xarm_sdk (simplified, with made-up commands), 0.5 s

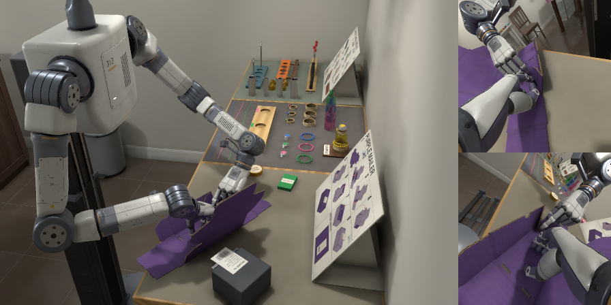R 347 -74 837, 1 0 -100, 29 96 0, 41, tips 15 19 124, 21 75 125, 4 74 125, -12 75 122, -27 77 109. L 406 68 836, -7 -7 -100, 41 91 -9, 0, tips 33 -78 95, 29 -112 121, 5 -40 64, -10 -38 59, -22 -37 54. Base. Camera 675 -1060 1765, -19 83 -53, 98 20 -3
right.set_servo_cartesian([346.6, -74.5, 837.1, 179.9, 0.4, 162.9])
right.set_gripper_position(364)
right.move_thumb(15.4, 18.6, 124.0)
right.move_index(21.2, 75.3, 125.0)
right.move_middle(4.1, 74.3, 125.0)
right.move_ring(-12.4, 74.9, 121.7)
right.move_little(-27.4, 77.1, 108.9)
left.set_servo_cartesian([405.8, 67.5, 836.4, -174.8, -2.3, 155.7])
left.set_gripper_position(0)
left.move_thumb(32.7, -77.8, 94.7)
left.move_index(28.9, -111.6, 120.8)
left.move_middle(5.1, -40.0, 64.2)
left.move_ring(-10.1, -38.1, 59.0)
left.move_little(-22.2, -37.3, 54.2)
base.move(0.0, 0.0, 0.0)

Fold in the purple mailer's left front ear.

right.set_servo_cartesian([346.1, -75.1, 827.6, 179.9, 0.4, 163.0])
right.set_gripper_position(341)
right.move_thumb(13.7, 22.8, 123.6)
right.move_index(21.1, 77.1, 126.3)
right.move_middle(4.1, 74.0, 125.1)
right.move_ring(-12.5, 75.3, 121.7)
right.move_little(-27.4, 76.4, 109.1)
left.set_servo_cartesian([402.9, 66.6, 835.4, -176.0, -3.1, 153.8])
left.move_thumb(32.8, -78.2, 94.9)
left.move_index(28.9, -110.8, 120.7)
left.move_ring(-10.2, -37.4, 58.4)
left.move_little(-21.7, -37.5, 54.4)
